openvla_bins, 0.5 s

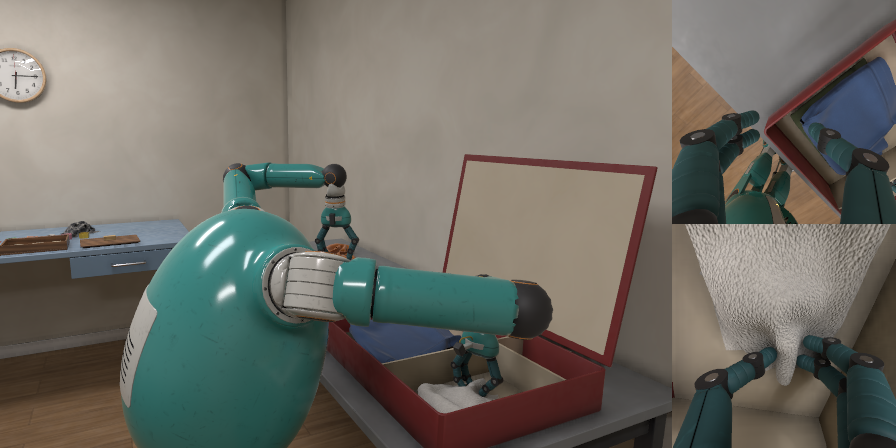R 322 376 1134, -1 98 19, -64 -15 76, 24, tips 0 -16 142, 12 29 145, -12 21 145. L 5 90 1481, 4 97 26, 95 4 -30, 54, tips 0 36 146, 12 -35 147, -12 -35 146. Base. Camera 608, 0 -98 -18

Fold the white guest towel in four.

128 128 128 128 128 128 101 128 117 129 128 132 129 128 137 129 128 128 128 128 128 128 110 128 128 128 128 128 128 128 128 128 128 128 128
